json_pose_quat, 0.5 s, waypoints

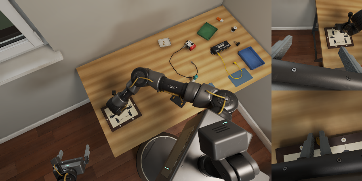R 604 -118 29, 51 -27 -82, -46 -89 0, 14. L 509 242 377, 50 -50 -71, -70 -71 0, 110. Base. Camera 260 101 1188, 20 -30 -93, -84 -55 -1
{"right": {"position": [0.604, -0.118, 0.029], "rotation": [0.072, 0.926, -0.227, 0.293], "gripper": 0.014}, "left": {"position": [0.509, 0.242, 0.377], "rotation": [0.145, 0.854, -0.352, 0.355], "gripper": 0.110}, "base": [0.000, 0.000, 0.000]}

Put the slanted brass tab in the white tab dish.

{"right": {"position": [0.604, -0.118, 0.024], "rotation": [0.074, 0.925, -0.227, 0.297], "gripper": 0.007}, "left": {"position": [0.509, 0.243, 0.377]}}
